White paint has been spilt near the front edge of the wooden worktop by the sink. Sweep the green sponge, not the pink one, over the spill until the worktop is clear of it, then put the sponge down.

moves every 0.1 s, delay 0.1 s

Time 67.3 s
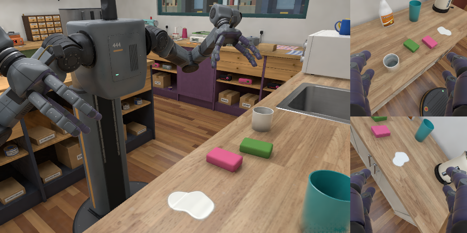C524 R453558374575565488523457413151t522413676i522587676m478587676r478413676e350593430 L563552500516562423403498478151t522588676i522412676m478412676r478588676e523579626

hold
Re504504499
Re511509498
Re516512497
Re517512496
Re518512496
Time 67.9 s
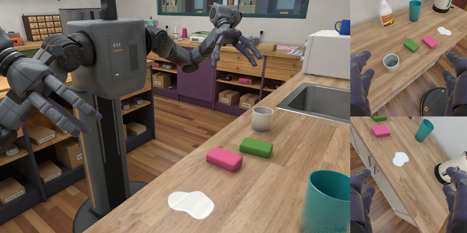C524 R453558374575565488523457413151t522413676i522587676m478587676r478413676e356597429 L563552500516562423403498478151t522588676i522412676m478412676r478588676e523579626

Re519511496
Re519511496
R503500501t500506500i500494500m500494500r500506500e517509496
R509502504501502501500t500512500i500488500m500488500r500512500e510504497
R518504509502504501500t500511500i500489500m500489500r500511500
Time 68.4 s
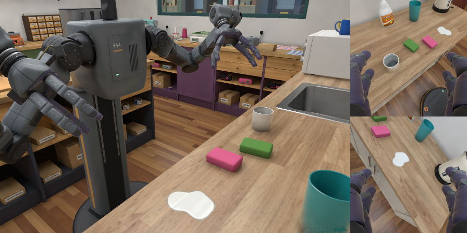C524 R455558375575565487522457412143t522419676i522581676m478581676r478419676e365602427 L563552500516562423403498478151t522588676i522412676m478412676r478588676e523579626

R528506514503505502500t500509500i500489500m500489500r500511500
R537507517504506503500t500506500i500489500m500489500r500511500
R542509519504507502500t500505500i500489500m500489500r500511500
R545510521504508502500t500505500i500489500m500489500r500511500e505490483
R545510522505508502500t500507500i500490500m500490500r500510500e508486478
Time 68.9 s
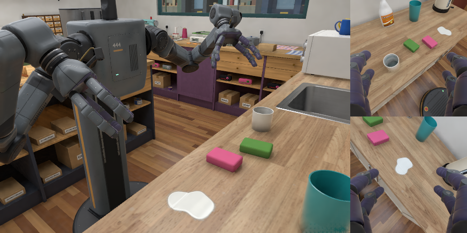C524 R475563384570570483513465407114t522431676i522564676m478564676r478436676e366598420 L563552500516562423403498478151t522588676i522412676m478412676r478588676e523579626

R545510522505507502500t500508500i500496500m500496500r500504500e510482474
R546510522504507502500t500509500i500496500m500496500r500504500e514480471
R544510522504507502500t500498500e520480471
R541510520504507501500t500505500i500485499m500485499r500515499e525484475
R538509519504506501500t500502500i500499500m500499500r500501500e527485477
